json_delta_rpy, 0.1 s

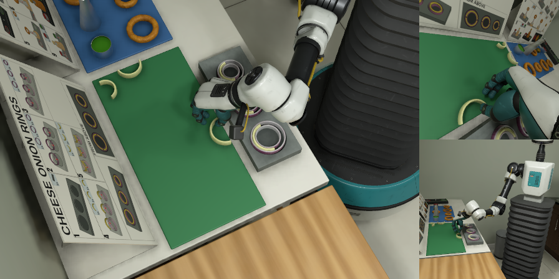R 447 -394 844, 0 0 -100, -7 -100 0, 16, tips 15 31 124, 24 62 126, 7 63 125, -10 40 66, -22 39 59. Base. Camera 1035 -208 2065, -40 -13 -91, -32 95 1

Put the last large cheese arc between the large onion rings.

{"arm": {"position": {"x": 0.3, "y": 0.0, "z": -4.9}, "rotation": {"roll": -0.2, "pitch": -0.1, "yaw": 0.5}}}
